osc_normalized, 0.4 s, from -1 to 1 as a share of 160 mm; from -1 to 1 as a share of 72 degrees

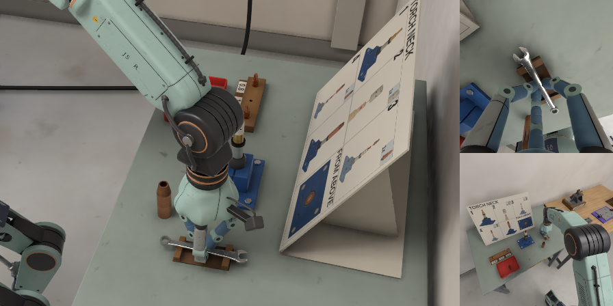R 497 -279 20, 0 0 -100, -93 -37 0, 3, tips 0 -5 146, 15 10 147, -6 3 145. Camera 526 -1018 907, 0 73 -68, 100 3 4

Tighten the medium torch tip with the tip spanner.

[0.000, 0.000, 0.000, 0.000, 0.000, 0.000, 0.89, 0.000, -0.062, 0.050, 0.085, 0.057, 0.087, -0.074, 0.037, 0.081]
